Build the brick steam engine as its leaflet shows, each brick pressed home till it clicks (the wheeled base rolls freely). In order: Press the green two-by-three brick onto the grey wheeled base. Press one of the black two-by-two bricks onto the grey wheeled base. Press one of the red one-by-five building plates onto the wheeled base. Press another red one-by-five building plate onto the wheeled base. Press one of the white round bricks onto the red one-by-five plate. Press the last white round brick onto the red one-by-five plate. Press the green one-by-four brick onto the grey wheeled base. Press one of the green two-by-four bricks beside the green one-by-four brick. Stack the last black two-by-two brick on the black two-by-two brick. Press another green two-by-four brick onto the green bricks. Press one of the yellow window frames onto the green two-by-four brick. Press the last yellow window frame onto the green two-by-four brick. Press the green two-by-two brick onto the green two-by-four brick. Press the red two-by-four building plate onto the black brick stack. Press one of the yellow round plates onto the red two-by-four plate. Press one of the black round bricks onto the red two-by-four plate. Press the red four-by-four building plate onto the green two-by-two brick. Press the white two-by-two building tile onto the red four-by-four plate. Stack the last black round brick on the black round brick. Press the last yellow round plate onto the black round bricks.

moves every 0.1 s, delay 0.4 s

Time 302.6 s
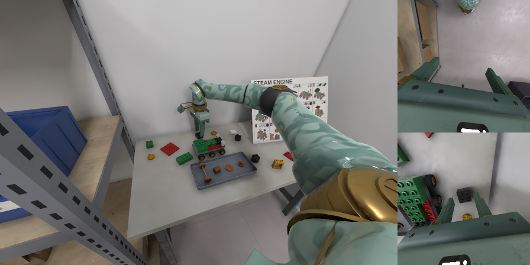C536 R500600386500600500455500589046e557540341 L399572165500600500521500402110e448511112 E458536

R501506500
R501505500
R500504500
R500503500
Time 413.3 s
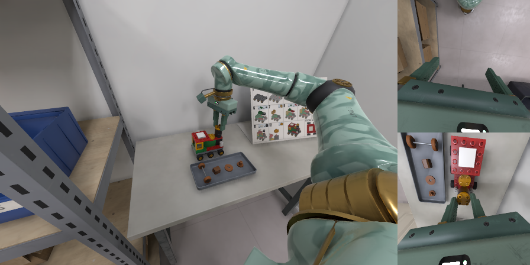C536 R521577365500600500441500580030e584533333 L399573165500600500521500402110e448511112 E458536

hold
hold
R501504500
R501501500499500500510
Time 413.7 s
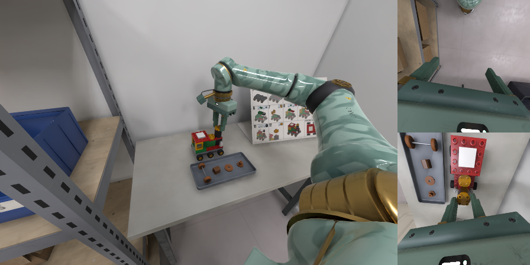C536 R520578366500600501441499580030e585534333 L399573165500600500521500402110e448511112 E458536

R501500500
R501500500500500500500
hold
R500498500
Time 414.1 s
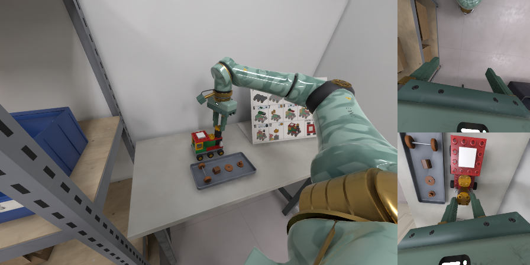C536 R520578365500600500441499580030e585534333 L399573165500600500521500402110e448511112 E458536

R500495500
R501490499
R504484493
R507479485500500500529
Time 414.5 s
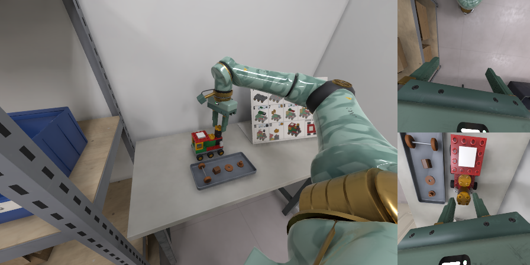C536 R521578365500600500440500580040e585534332 L399573165500600500521500402110e448511112 E458536

R514479471
R520482458
R524487450
R524492449
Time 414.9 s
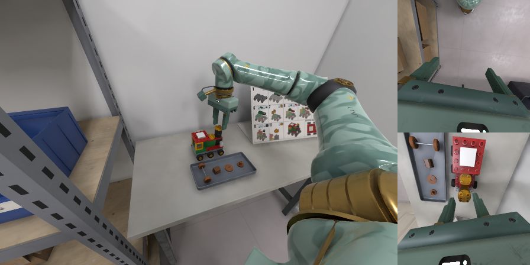C536 R521574364500600500441500580040e585533332 L399573165500600500521500402110e448511112 E458536

R521497456
R517502465499500499500
R510506478
R505508489
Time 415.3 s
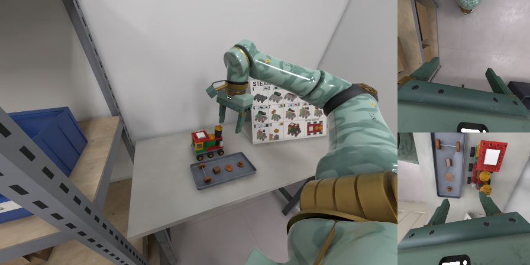C536 R529567348499600501440499580069e594535326 L399573165500600500521500402110e448511112 E458536

R502506496
R501502498
hold
hold
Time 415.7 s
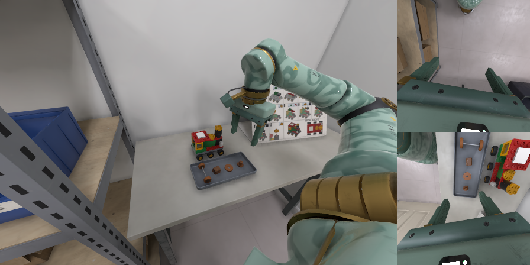C536 R536567334500600501440499580069e602540321 L399573165500600500521500402110e448511112 E458536

hold
hold
hold
hold
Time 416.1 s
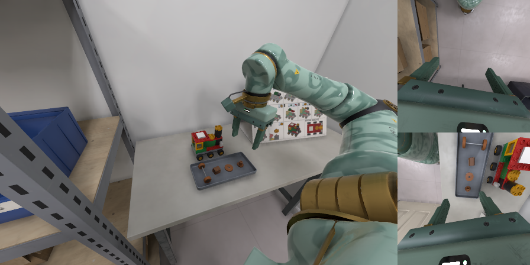C536 R536569332500600500441500580069e603541320 L399573165500600500521500402110e448511112 E458536

hold
hold
hold
hold
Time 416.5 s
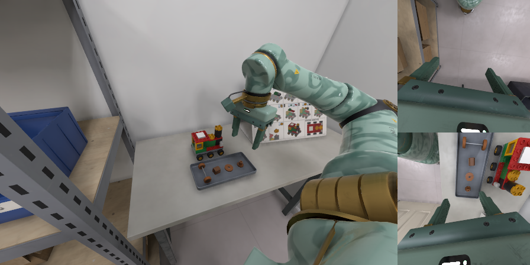C536 R536569332500600500440500580069e603541320 L399573165500600500521500402110e448511112 E458536

hold
hold
hold
hold
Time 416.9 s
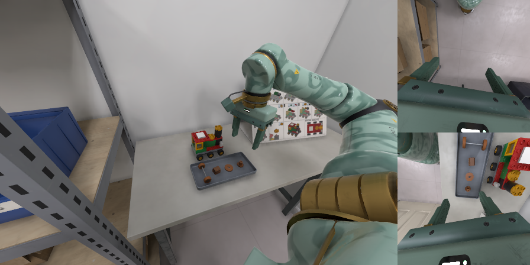C536 R536569332500600500440500580069e603541320 L399573165500600500521500402110e448511112 E458536

done
